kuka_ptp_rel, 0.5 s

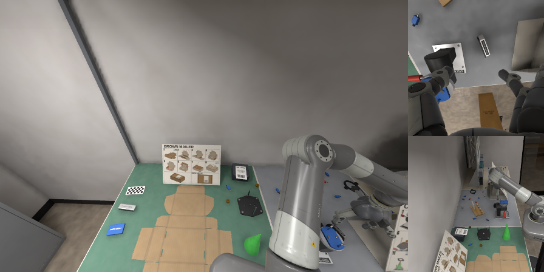R joints -1 57 -67 98 34 76 -20, 455 -408 198, -4 -4 -100, 11 -99 4, 98, tips 0 -61 176, 30 124 157, 0 60 178, -30 124 157. Torso joints 848. Base. Camera 23 181 910, 75 22 -62, 28 -96 0

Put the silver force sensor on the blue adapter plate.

PTP_REL {A1 0.63, A2 6.61, A3 -2.99, A4 -4.81, A5 -0.27, A6 8.27, A7 19.06}
GRIP(99.7)
